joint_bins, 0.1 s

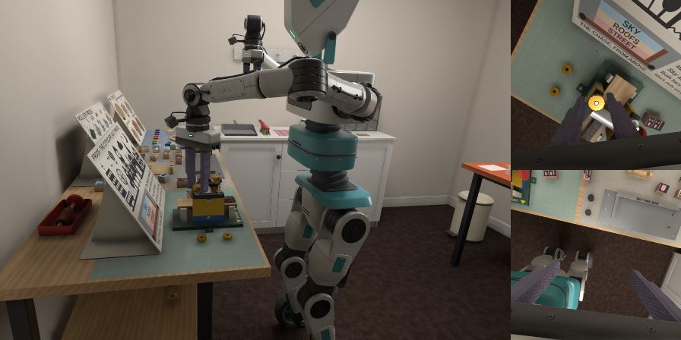R joints 138 56 -90 125 -44 106 -105, 262 -216 1196, 0 0 -100, 0 -100 0, 128. L joints 106 33 -113 84 105 -78 84, 529 200 972, 0 0 -100, 62 -78 0, 40. Torso joints 396. Base. Camera 655 1122 1327, -29 -91 -31, -96 29 5

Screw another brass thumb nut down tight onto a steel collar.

128 128 128 128 128 128 128 255 129 128 127 128 129 129 147 0 128 128 128 128
